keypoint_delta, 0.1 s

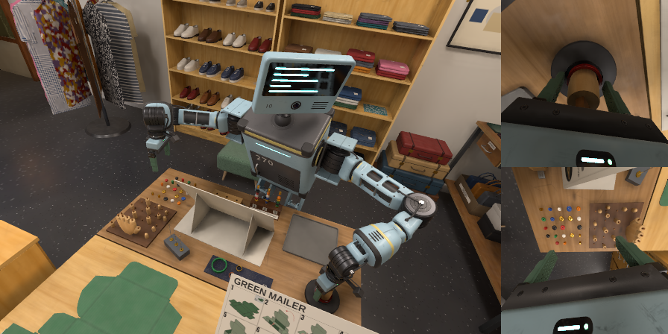R -320 646 850, 0 100 0, -14 0 -99, 110. L 361 882 436, -1 100 0, -86 0 -51, 71. Base. Camera 1703, 6 60 80, 100 -10 0

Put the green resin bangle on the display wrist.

R500500500 L500480501 B500500500
